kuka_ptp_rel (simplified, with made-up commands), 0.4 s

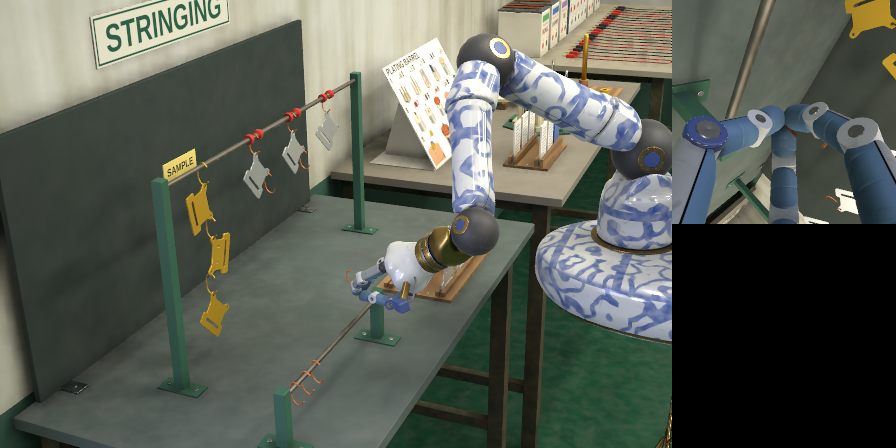R joints -24 55 52 111 72 -84 -38, 453 362 141, 81 -10 -58, 57 -12 81, 0, tips 0 -8 146, 7 4 147, -7 4 146. Torso joints 510. Base. Camera -136 1674 855, 40 -83 -38, -91 -42 -4

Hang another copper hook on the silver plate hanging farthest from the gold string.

PTP_REL {A1 12.62, A2 -8.28, A3 -0.41, A4 11.34, A5 -4.18, A6 4.78, A7 0.47}
GRIP(0.0)
SET_torso({t1 -0.9})
